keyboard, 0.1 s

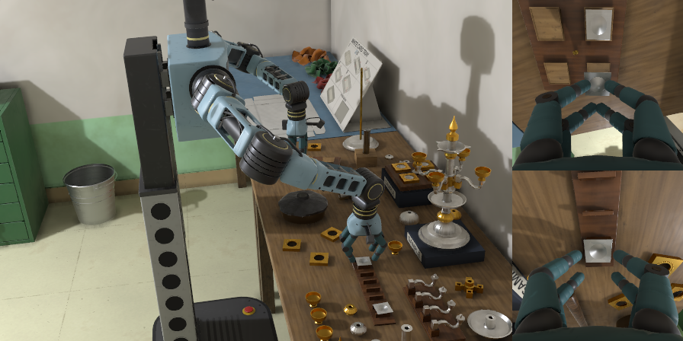R 222 936 1357, -1 99 14, -100 0 -4, 42, tips 19 -29 131, 19 29 131, -19 29 131, -19 -29 131. L 87 891 1887, 0 100 0, -19 0 -98, 18, tips 18 17 130, 19 -17 130, -19 -8 128, -19 5 127. Base. Camera 967, -3 45 89, 100 6 0

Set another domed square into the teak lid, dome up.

R> d1 L> x15
